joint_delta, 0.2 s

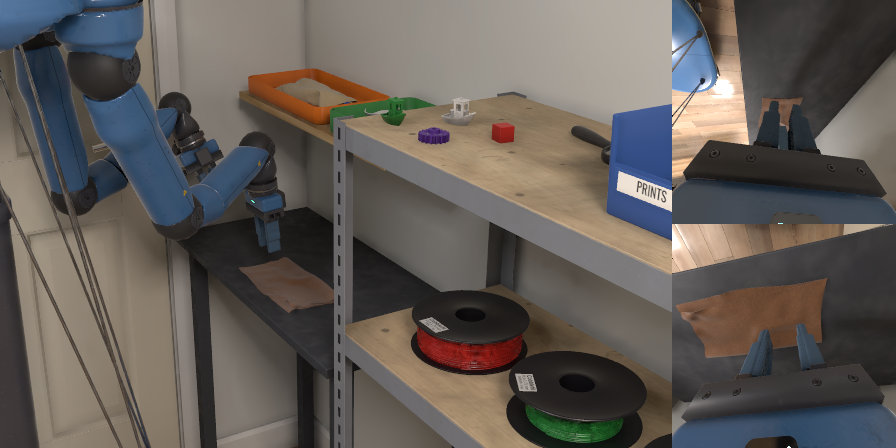R joints -36 23 81 -4 -101 35, 504 67 83, 9 -2 -100, 0 100 -2, 35. L joints 20 1 119 26 -109 -101, 463 253 150, 29 -34 -89, 95 1 31, 17. Torso joints 677. Base. Camera -367 -1725 899, 47 81 -36, 86 -50 0

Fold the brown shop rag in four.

R483558382510532521500 B500500500
